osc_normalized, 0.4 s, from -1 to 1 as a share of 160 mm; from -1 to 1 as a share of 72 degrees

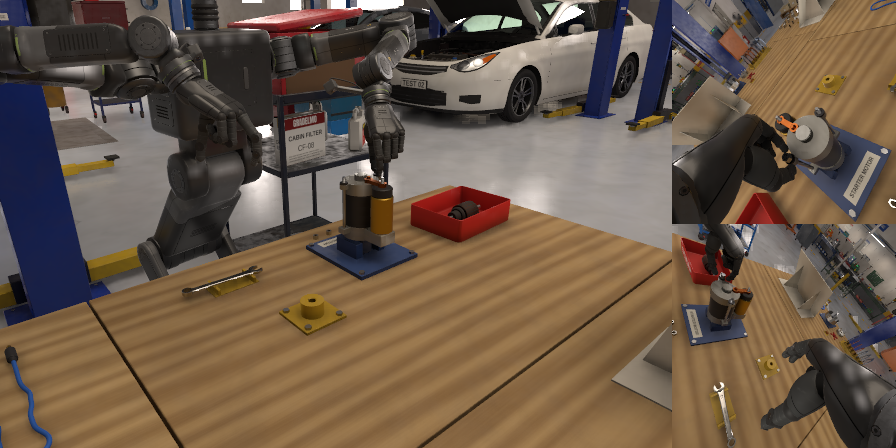R 402 -246 1082, 0 0 -100, 87 50 0, 92, tips 15 -7 124, 24 100 125, 6 100 125, -10 40 66, -22 39 59. L 468 97 996, 0 -1 -100, -82 57 -1, 10, tips 15 -29 124, 15 -65 126, 6 -43 74, -10 -40 66, -21 -39 60. Base. Camera 1147 -740 1312, -64 66 -39, 72 69 -2

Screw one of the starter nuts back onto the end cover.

[-0.001, 0.000, 0.000, 0.000, 0.000, 0.000, -0.92, 0.000, 0.000, 0.000, 0.000, 0.000, 0.000, 0.000, 0.000, 0.000, 0.000, 0.000, 0.000, 0.000, 0.000, 0.000, 0.003, 0.001, 0.002, 0.000, 0.000, 0.573, 0.79, 0.000, 0.000, 0.000, 0.000, 0.000, 0.000, 0.000, 0.000, 0.000, 0.000, 0.000, 0.000, 0.000, 0.000, 0.000, 0.000, 0.000, 0.000]
